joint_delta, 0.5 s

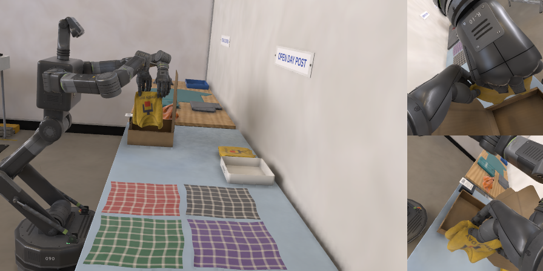R joints 98 35 -72 100 110 -75 -18, 425 -39 297, 0 -2 -100, 7 100 -2, 4, tips 16 32 125, 22 51 126, 5 50 127, -13 48 123, -27 49 109. L joints 101 14 -79 67 113 -72 -33, 528 -51 297, 0 -3 -100, -7 100 -3, 0, tips 15 -42 124, 20 -59 125, 2 -50 127, -13 -47 122, -27 -49 109. Torso joints 280. Base. Camera 531 -2074 674, 12 95 -28, 99 -10 10

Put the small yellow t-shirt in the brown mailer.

R498425490475463529542496t505542478i496475487m500486492r500499499l500500500 L482574519546501475476500t505464479i500520491m503515492r500500500l500499500 B500500500
